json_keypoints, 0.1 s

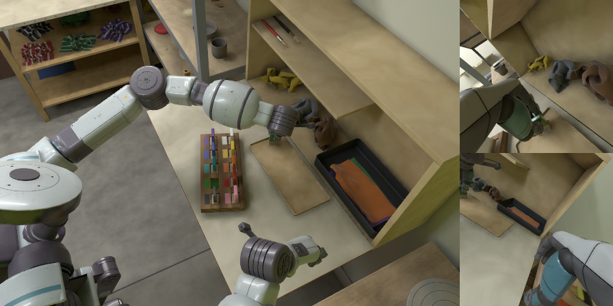R 714 -361 148, 0 0 -100, 100 0 0, 74, tips 21 10 153, 30 105 154, 5 106 155. L 944 120 62, 2 5 -100, -34 -94 -5, 10, tips 21 -42 154, 30 -71 155, 6 -72 155. Base. Camera 418 -595 1088, 26 55 -80, 90 -43 0
{"right": {"points": [713.5, -360.9, 268.4, 666.5, -360.6, 148.4, 760.9, -360.7, 148.5], "thumb": [20.8, 10.5, 153.1], "index": [29.8, 105.0, 154.5], "middle": [5.4, 105.5, 154.5]}, "left": {"points": [940.8, 114.0, 181.5, 938.6, 106.2, 60.8, 948.5, 133.9, 62.5], "thumb": [21.4, -41.7, 153.6], "index": [30.1, -71.1, 155.5], "middle": [6.2, -72.2, 154.9]}, "base": [0.0, 0.0, 0.000]}

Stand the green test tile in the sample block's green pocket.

{"right": {"points": [713.6, -360.9, 268.4, 666.5, -360.6, 148.3, 761.0, -360.8, 148.5], "thumb": [20.9, 10.1, 153.1], "index": [29.8, 105.3, 154.5], "middle": [5.5, 105.8, 154.6]}, "left": {"points": [940.9, 113.9, 181.1, 940.2, 110.5, 60.8, 946.9, 129.4, 61.9], "thumb": [21.4, -45.7, 151.6], "index": [30.2, -67.1, 153.5], "middle": [6.2, -71.2, 153.9]}, "base": [0.0, -0.1, 0.000]}
